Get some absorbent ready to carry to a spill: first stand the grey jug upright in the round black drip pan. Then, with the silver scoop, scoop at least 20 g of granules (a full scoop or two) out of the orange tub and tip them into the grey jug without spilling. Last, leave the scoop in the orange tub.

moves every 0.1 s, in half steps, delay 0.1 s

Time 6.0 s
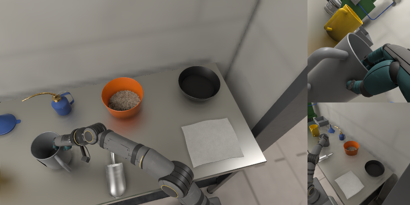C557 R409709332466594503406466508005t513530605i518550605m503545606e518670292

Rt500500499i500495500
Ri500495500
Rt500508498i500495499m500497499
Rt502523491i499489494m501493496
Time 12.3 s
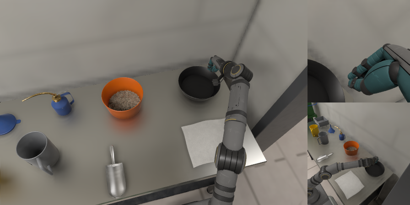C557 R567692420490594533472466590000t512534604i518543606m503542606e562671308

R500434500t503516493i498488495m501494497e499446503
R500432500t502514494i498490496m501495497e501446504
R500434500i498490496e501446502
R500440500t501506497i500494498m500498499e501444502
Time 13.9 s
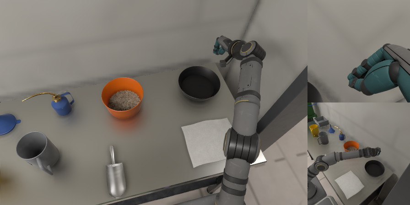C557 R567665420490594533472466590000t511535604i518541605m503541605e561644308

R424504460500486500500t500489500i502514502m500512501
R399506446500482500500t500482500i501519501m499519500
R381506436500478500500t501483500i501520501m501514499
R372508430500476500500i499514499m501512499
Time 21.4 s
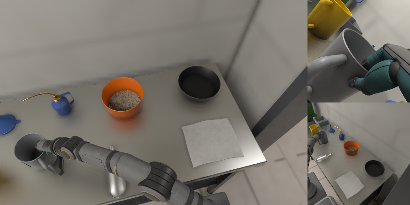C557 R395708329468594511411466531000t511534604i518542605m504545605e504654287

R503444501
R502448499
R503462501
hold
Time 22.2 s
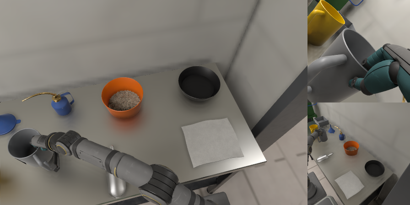C557 R395698329468594511411466531000t511534604i518542605m503545605e504652285

R514482503
R525466505500504500500
R545442508500506500500
R560426510500510500500
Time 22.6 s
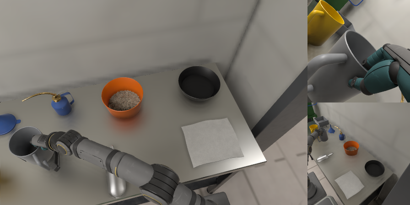C557 R397695329468594511411466531000t512534604i518542605m501544604e506648284

R581416515500512500500
R601416520500516500500
R622434525500520500500
R635456526498524501500
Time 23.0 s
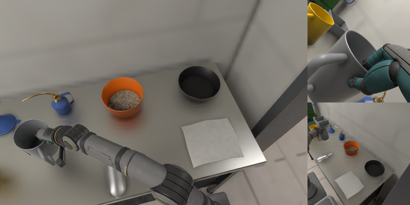C557 R406685331469594513413466536000t512534604i518542605m501544604e514640281

R643476528498528501500
R647488530500528500500
R648494532499528498500
R649498533499528498500
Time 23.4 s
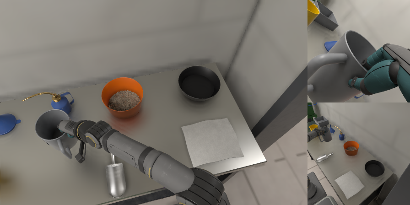C557 R427679335470594517419465547000t512534604i518542605m501544604e528629274

R648498534499528498500t508535478i497475485m503488493
R649498536500530500500
R647500540500530500500
R644500544499530498500
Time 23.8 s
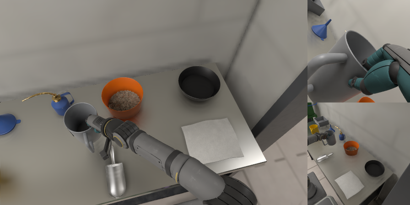C557 R450679340473594522427465559000t512534604i518542605m502544604e542624268

R642500550499528498500
R641500556499528498500
R638500563500528500500
R636502567500530500500
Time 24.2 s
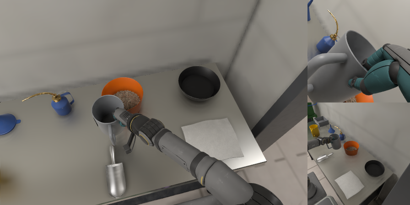C557 R472679347476594525437465570000t512534604i518542605m502544604e553622264

R632502572500530500500
R630502576499530498500
R626502581499528498500
R624502585500528500500
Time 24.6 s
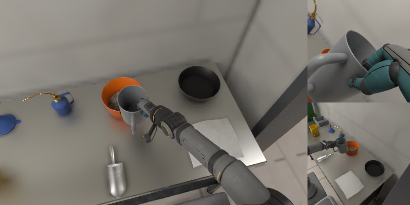C557 R495679359481594529450466580000t512534604i518542605m502544604e559622263

R620502590500528500500e499502527
R617504592500528500500
R605506585500526500500
R592504577502524499500
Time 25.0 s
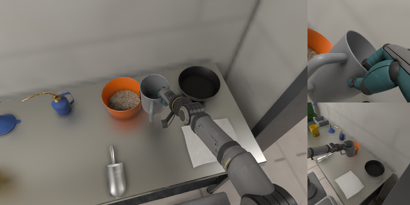C557 R513680373485594530462467586000t512534604i518542605m502544604e557623267

R584498573503522498500
R588496578503522498500
R596496587504524499500
R605504595503526501500
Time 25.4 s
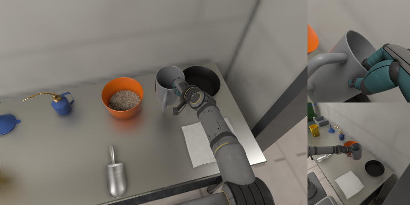C557 R525680382490594531471467590000t512534604i518542605m502544604e546623270

R610506599501526502500
R613508600501526502500
R611508598501528502500
R610514596501526502500
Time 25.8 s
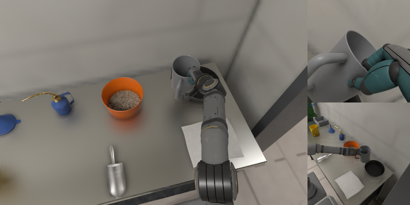C557 R544681399495594533485467593000t512534604i518542605m502544604e534631287

R606522594501524502500
R595536585503518501500
R579546572
R560548556503506501500
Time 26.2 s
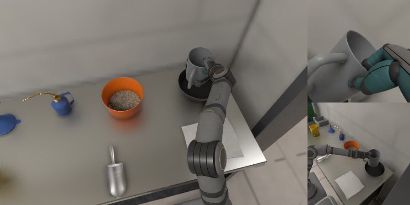C557 R560685413499594533496467594000t512534604i518542605m502544604e536641303

R543542541
R527526525
R514512513
hold
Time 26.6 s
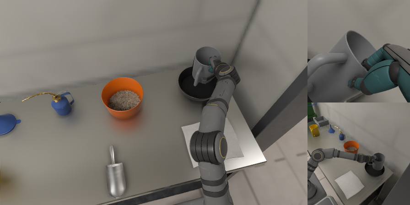C557 R566691419499594534498466594000t512534604i518542605m502544604e539645308

hold
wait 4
R499498498
hold
hold
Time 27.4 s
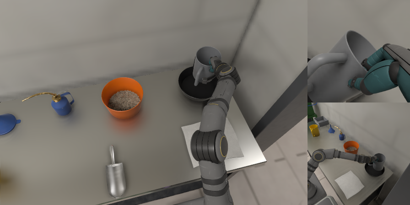C557 R567692420499594534498466594000t512534604i518542605m502544604e540646309

R500498500
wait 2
R500510500495500503500
R497526499489500505500
R497550499486500507500e498526521
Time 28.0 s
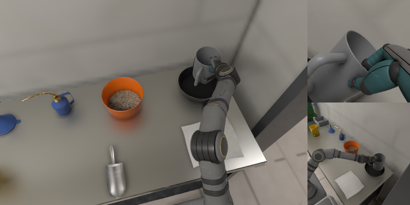C557 R567692420499594534498466594000t512534604i518542605m502544604e539646309

R497570499486500507500e497530524
R499572498
R499566498
R502552499
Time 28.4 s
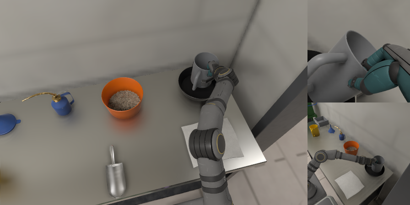C557 R566701420495596527499473596000t512534604i518542605m502544604e539650312

R500538500
R500522500
hold
hold
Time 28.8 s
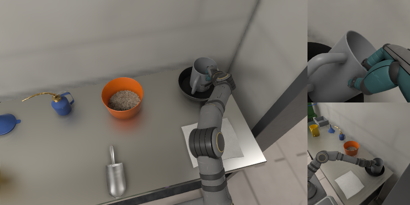C557 R566708420495596526499474597000t512534604i518542605m502544604e540651313

hold
hold
Rt504519492i499486494m501494497
Rt500499500i500499500m500499500
Ri500501500m500501500
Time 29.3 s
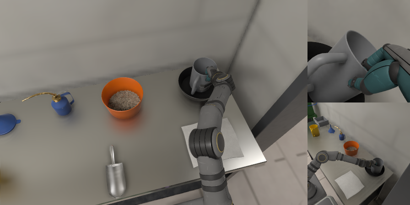C557 R566708419495596526499474596000t512534604i517542606m502544604e540651313

Rt500499500i501501500m500502500
Rt500500499i501504501m500503500
Rt501499499i500504500m500503500
Rt501493499i500512499m500509500
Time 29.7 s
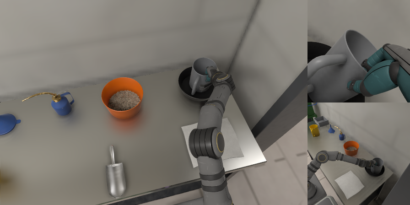C557 R566709419495596526499474596003t511530604i517544606m502546604e540651313

Rt501486500i500520498m500514501
R502500499t501482501i500523497m501516501
Ri500517499m501514500
Rt500492500i500508501m501509500
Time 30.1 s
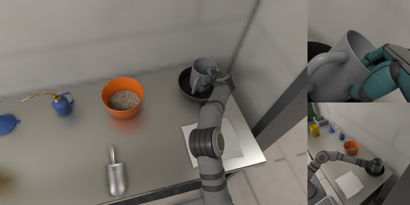C557 R566709419495596526499474596028t513519604i517560605m503559605e540651313

hold
hold
hold
hold
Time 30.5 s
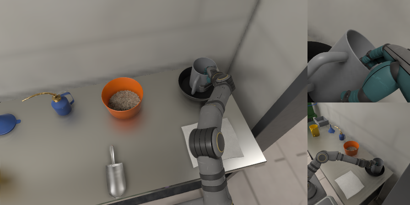C557 R566709419495596526499474596044t513511604i517568605m504568605e540651313

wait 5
R501488502
R501466502
R497438499
R491412494500496500500
R471410476501488502500
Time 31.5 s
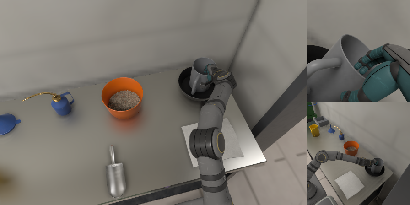C557 R565702419495596526499474596044t513511604i517568605m504568605e539649312

R443430452501476502500e485448450
R415454430502466503500
R396474416502460503500
R387484410503456505500
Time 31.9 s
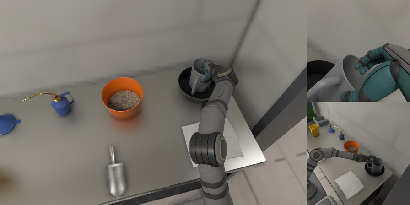C557 R557693412491596527488472595045t513511604i517568605m504568605e538643306

R382488406503452505500
R382492406503450505500
R383496408502448503500
R389502414502448503500e510470447
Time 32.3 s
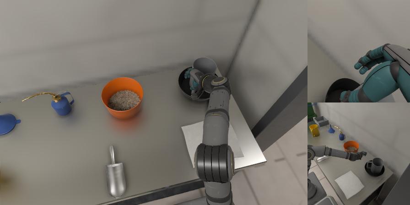C557 R539691398483595526466470589045t513511604i517568605m504568605e538633293

R396506419504448502500e508480458
R401510423505446504500e506486469
R405512425505446504500
R407514425503446505500
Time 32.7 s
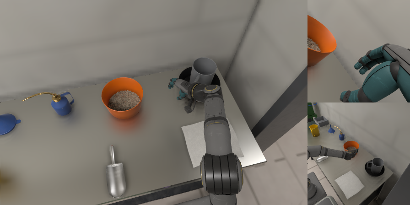C557 R522692386475594522443467575045t513511604i517568605m504568605e540629286

R408512427503448505500
R410514429503448505500
R410514429503448505500
R411514430503446505500
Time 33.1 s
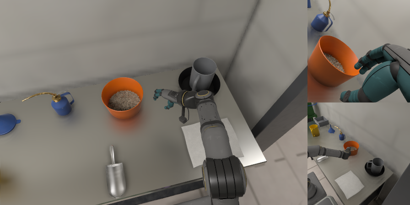C557 R507694374467593516425464556045t513511604i517568605m504568605e540628283

R410514429505446504500
R408514430505446504500
R408512430505448504500
R408512430503448505500
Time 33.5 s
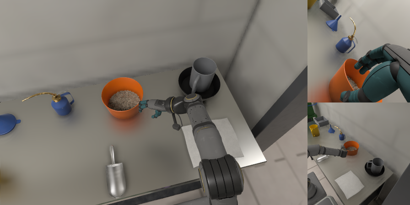C557 R493696363462592509413461531045t513511604i517568605m504568605e539628284

R410512429503448505500e467514508
R410514429503448505500
R408514430505448504500
R407522428504450502500
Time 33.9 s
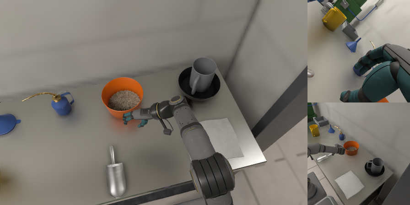C557 R478698352459591500409459506045t513511604i517568605m504568605e534630285

R404540428504454502500
R410562429502464503500
R420582436502476503500
R436586449
